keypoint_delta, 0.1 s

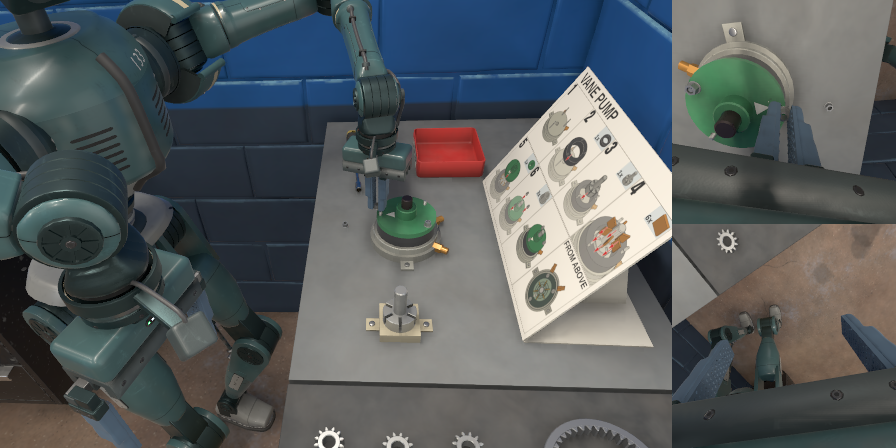R -180 391 235, 0 100 0, -37 0 -93, 110. L 46 540 676, 1 100 -1, -92 1 38, 9. Base. Camera 636, -4 66 75, 100 6 0

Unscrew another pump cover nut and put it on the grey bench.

R500500500 L489500496512499503485499496 B500500500
